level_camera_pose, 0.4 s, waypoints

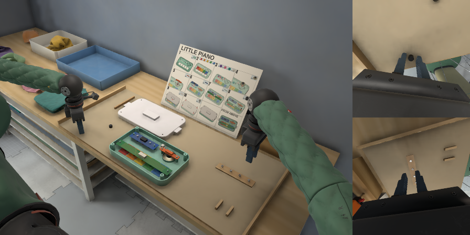R 256 672 703, 0 100 0, -62 0 -78, 22. L -395 777 973, 0 100 0, 36 0 -93, 27. Camera 802, 1 59 81, 100 -1 0
R564668426500600500438500422022 L401694493500600500536500407027

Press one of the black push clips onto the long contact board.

L401694493500600500536500407000
